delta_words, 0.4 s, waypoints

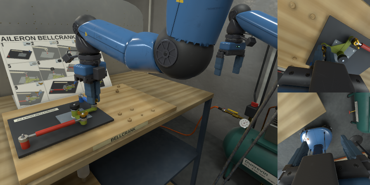R 386 177 706, 0 100 0, 94 0 35, 94. L -149 233 518, 0 100 0, -53 0 -85, 13. Camera 308, 1 37 93, 100 -2 0

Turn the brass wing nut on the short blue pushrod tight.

R right 0 L right 0 cw 1 open 24
